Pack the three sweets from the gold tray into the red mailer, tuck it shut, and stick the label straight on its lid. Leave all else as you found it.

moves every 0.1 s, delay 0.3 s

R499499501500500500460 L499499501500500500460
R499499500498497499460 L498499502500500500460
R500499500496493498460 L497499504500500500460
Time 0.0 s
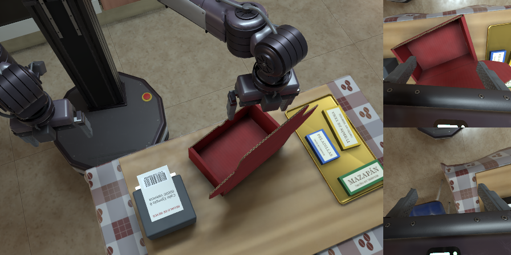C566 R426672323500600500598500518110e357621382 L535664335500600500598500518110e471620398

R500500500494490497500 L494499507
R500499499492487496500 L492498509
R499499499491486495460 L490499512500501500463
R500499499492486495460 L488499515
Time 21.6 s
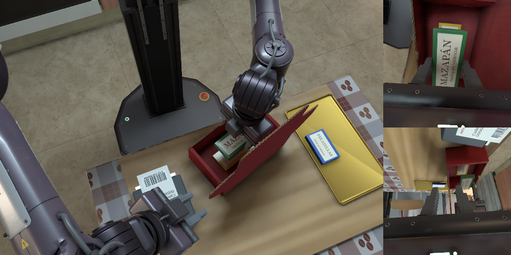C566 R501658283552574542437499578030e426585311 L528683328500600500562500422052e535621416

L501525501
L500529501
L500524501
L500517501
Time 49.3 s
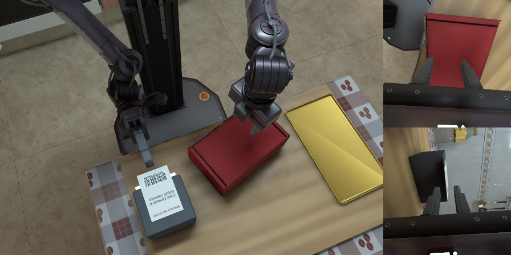C566 R473688313536500407500400500024e417618394 L537678337498600502562503422042e531620426

L521493506499500499493
L510496503
L503499501500500499493
hold
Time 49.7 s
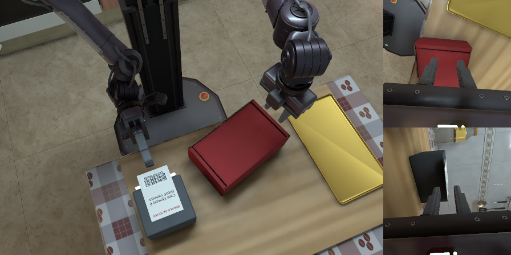C566 R473688313536500407500400500024e417618394 L551674340499600500562500422028e527619427

R500499500 L499500501500500500493
hold
L499499501500500500495
hold
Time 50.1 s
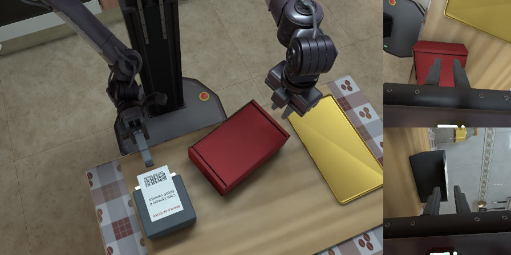C566 R473688313536500407500400500024e417618394 L552674341500600500562500422014e528619427

L500499500500500500497
hold
R500500499 L499500501500500500497
R503500495
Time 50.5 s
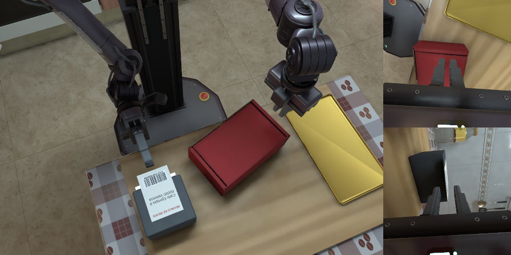C566 R473688313536500407500400500024e417618394 L552674341500600500562500422001e528619427

R505500490
R505500488
R504500488
R504499488
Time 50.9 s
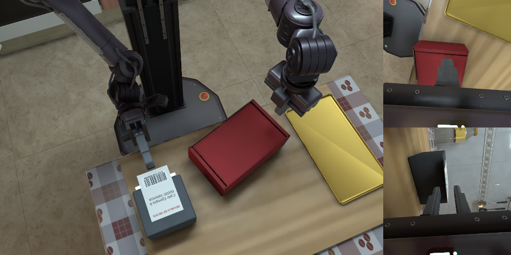C566 R475688310536500407500400500024e418619392 L551674341500600500562500422000e528619427

R503499492
hold
hold
R499499500500500500476
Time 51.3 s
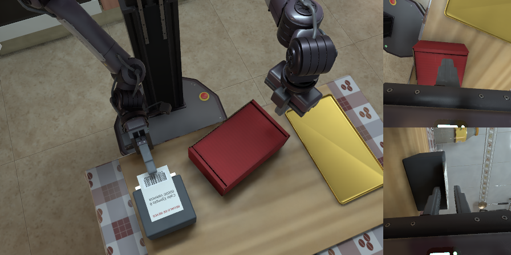C566 R477688305536500407500400500024e420620390 L551674341500600500562500422000e528619427

hold
hold
hold
hold
hold
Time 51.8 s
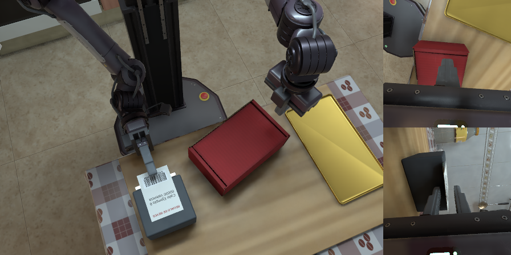C566 R477688305536500407500400500024e420620390 L551674341500600500562500422000e528619427

hold
hold
R500499501
R500494501
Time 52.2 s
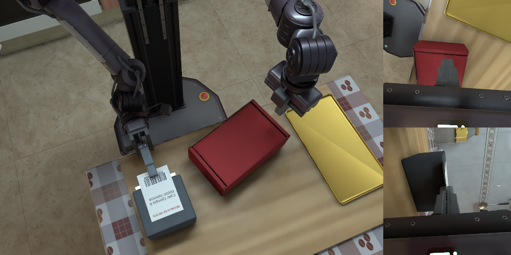C566 R477688305536500407500400500000e420620390 L551674341500600500562500422000e528619427

R500488500
R500484500e483498499
R501480501
R507478505500499500500
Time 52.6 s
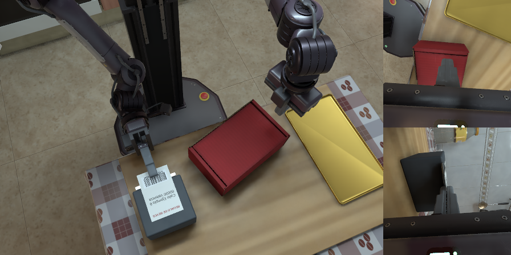C566 R477686305536500407500400500000e417619390 L551674341500600500562500422000e528619427

R516478510501497501500
R528484517503494502500
R539489523504493502500
R544493526504492502500
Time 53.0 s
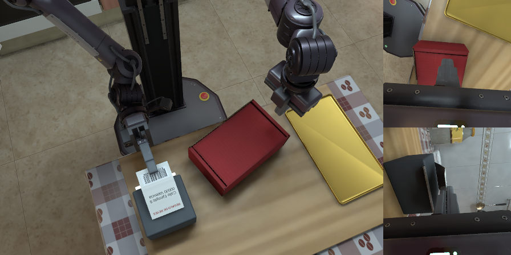C566 R479678306537501407501400499000e409617391 L551674341500600500562500422000e528619427

R545496527504492502500e508502499
R544499527504492502500e510503498
R543499527505492503500e512503500
R542501527505492503500e514502501
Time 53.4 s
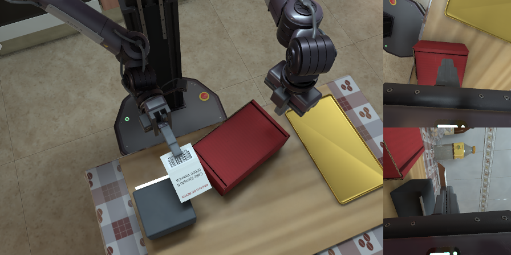C566 R496673315547508412505400493000e410618392 L551674341500600500562500422000e528619427

R541502526505492503500e517502500
R533503521504493502500
R522503514503495502500
R510502508
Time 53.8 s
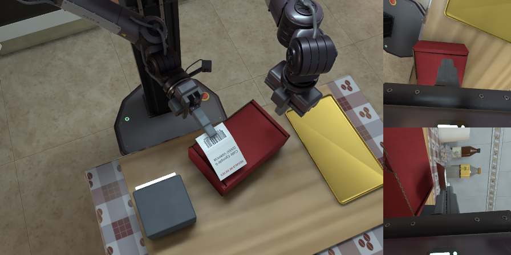C566 R516674327557517419510401487000e417619392 L552674341500600500562500422000e528619427

hold
R499500501
hold
hold
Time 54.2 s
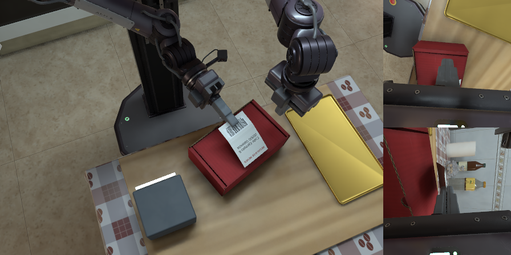C566 R525675332560521423513402484000e420619392 L552674341500600500562500422000e528619427

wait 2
R498500500
hold
R499499500
hold
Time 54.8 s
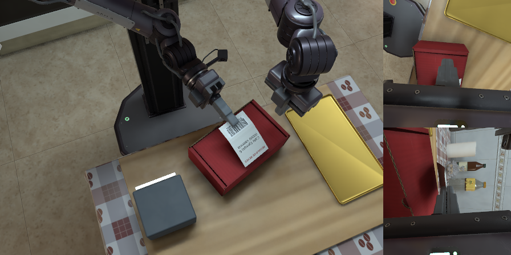C566 R525675332561521423513402484000e420619392 L552674341500600500562500422000e528619427

hold
R499504502 L495501495
R499509503500499500500 L489503488
R499511503502499501500 L483505479
R498511502505500504500 L477507472
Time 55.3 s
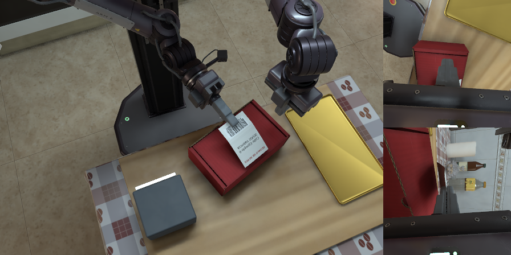C566 R525676332561521423513402484000e420619392 L551674340500600500562500422000e528619427

R497512503507500506500 L473508469
R496512504509500507500 L473509469
R496510504509500507500 L478510475
R497507503507500506500 L484511482
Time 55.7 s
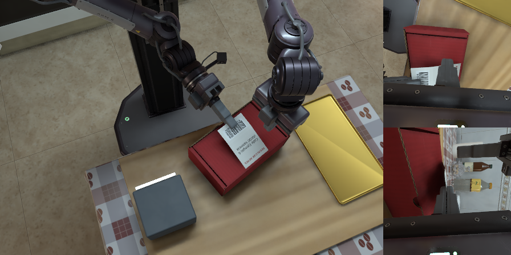C566 R524681333560529425519404478000e420619393 L541678328500600501562501422000e533621418

R499504502504500504500 L492514491
L497515498
L499513502
L500510501
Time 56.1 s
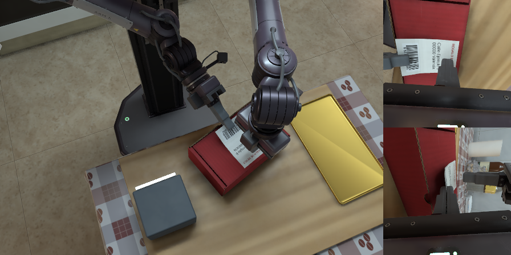C566 R523685334557542429527409467000e419619393 L535683319500600501562500422000e534621409

L500508501
R499499501500500499513 L500507501
L499505501
hold
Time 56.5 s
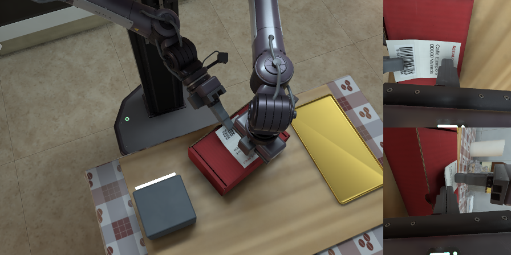C566 R523685334556542429527409467000e419619393 L534688319500600500562500422000e535621409

L500505501
hold
hold
hold
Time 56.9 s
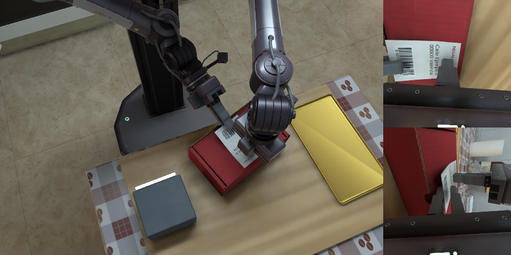C566 R523685334557542429526409467013e419619393 L534688319500600500562500422000e535621409

hold
hold
hold
R501500499
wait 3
R495496506 L499498501
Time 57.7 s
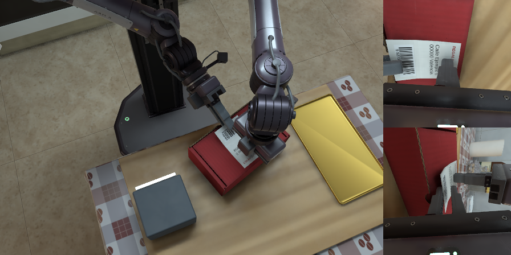C566 R523685334557542429526409467013e419619393 L534688319500600500562500422000e535621409

R490493512 L499491502
R485491515e483496505 L494485508
R481489513 L488486515
R476487501 L485497518
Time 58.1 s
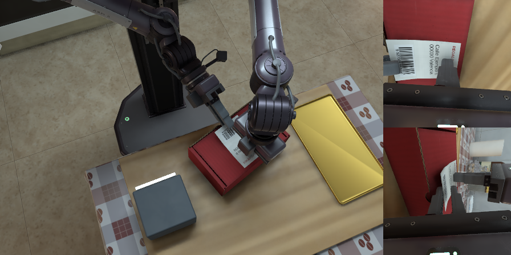C566 R521683336557542429526409467013e417618395 L535687319500600500562501422000e535621409

R471485487 L486508517
R466483478 L492515509
R463482476e462489486 L498516502
R463482476e463487484 L500510500
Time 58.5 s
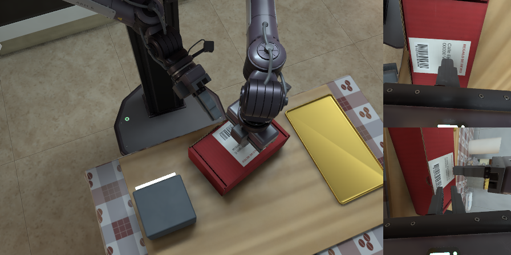C566 R511678337557542429526409467013e405615395 L529685327500600500562500422000e535621416

R465483478e466485486 L500504501
R473486483 L500499501
R483491488 L499494502
R492495495 L494491508
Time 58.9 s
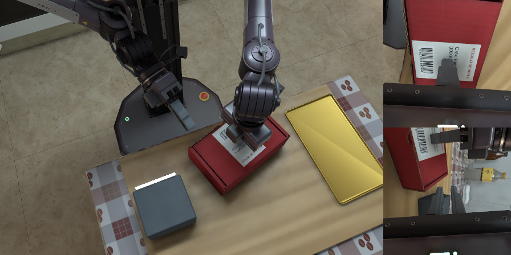C566 R495670326557542429526409467013e389609388 L528689327500600500562500422000e535621416

R497498500 L489492515
L487498519
L488505517
L493510510
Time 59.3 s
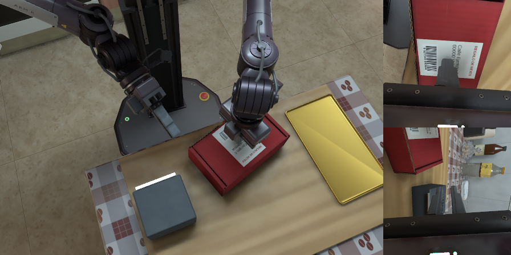C566 R490667323557542429526409467013e384607387 L526686330500600500562500422000e535621419

L498511503
L500507500
L500505500
hold
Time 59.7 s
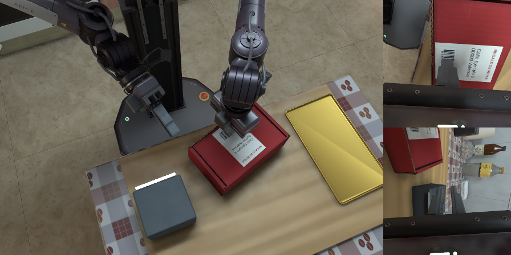C566 R490667323557542429526409467013e384607387 L523689335500600500562500422000e536620423

hold
R501499500500500501540 L500496500
R501499500500500501540 L501485500500500500540
R500499501500500500540 L508471501500500500540
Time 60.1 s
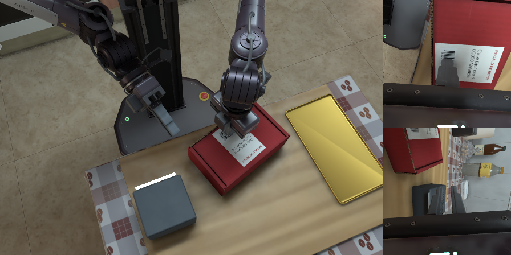C566 R490667323557542429526409467013e384607387 L523689335500600500562500422000e536620422

R499500502500500500540 L516462504500500500540
R499500502500500500540 L524461506499500500540
R500499501500500500540 L528465507500500500540
R500499500500500500540 L523473505500500500540
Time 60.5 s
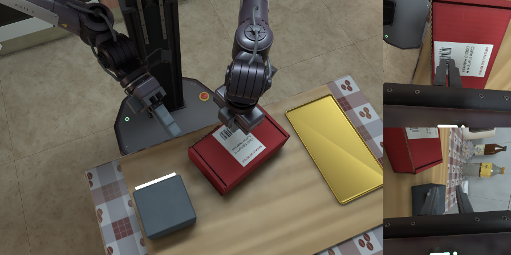C566 R490667323557542429527409467045e384607387 L526678335500600500562500422018e535620425

R500500500500500500537 L515482503500500500540
L508491502500500500540
L503497501500500500535
hold
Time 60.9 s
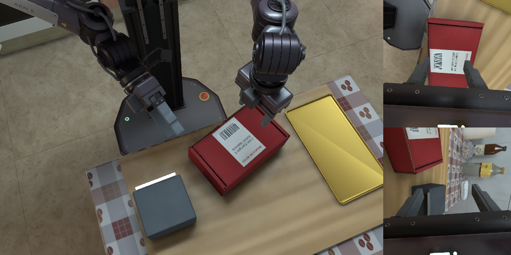C566 R490667323557543429527410467102e384607387 L536666337500600500562500422075e531620426

hold
hold
hold
R500500502
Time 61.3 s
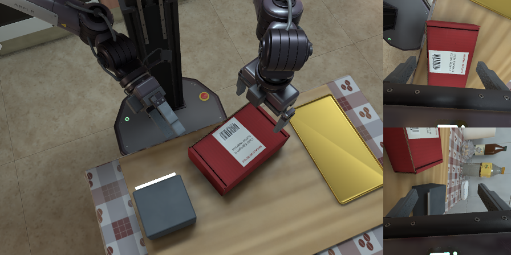C566 R490667323557543429527410467110e384607387 L537665337500600500562500422110e530620426

hold
hold
hold
hold
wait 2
